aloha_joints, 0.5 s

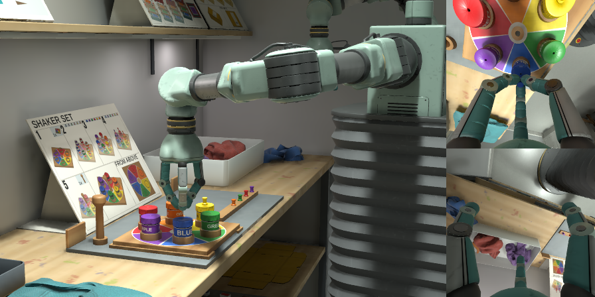R joints -27 133 28 114 -81 84 105, 408 -324 306, 0 0 -100, 0 100 0, 142, tips 0 -82 147, 71 41 147, -71 41 147. L joints 73 86 -81 104 -123 99 -127, 371 522 109, 0 0 -100, -42 -91 0, 4, tips 0 9 146, 8 -5 146, -9 -5 145. Torso joints 396. Base. Camera -368 1642 447, 49 -86 -16, -87 -50 0
[1.268, 1.493, -1.416, 1.807, -2.153, 1.720, -2.218, 0.03, 0.000, 0.009, 0.146, 0.008, -0.005, 0.146, -0.009, -0.005, 0.145, -0.468, 2.318, 0.497, 1.994, -1.415, 1.466, 1.833, 1.00, 0.000, -0.082, 0.147, 0.071, 0.041, 0.147, -0.071, 0.041, 0.147, 0.396, 0.000, 0.000, 0.000]

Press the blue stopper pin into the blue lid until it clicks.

[1.257, 1.492, -1.420, 1.805, -2.149, 1.699, -2.209, 0.00, 0.000, -0.002, 0.139, -0.007, 0.005, 0.136, 0.006, 0.004, 0.136, -0.469, 2.318, 0.497, 1.993, -1.415, 1.466, 1.833, 1.00, 0.000, -0.082, 0.147, 0.071, 0.041, 0.147, -0.071, 0.041, 0.147, 0.396, 0.000, 0.000, 0.000]
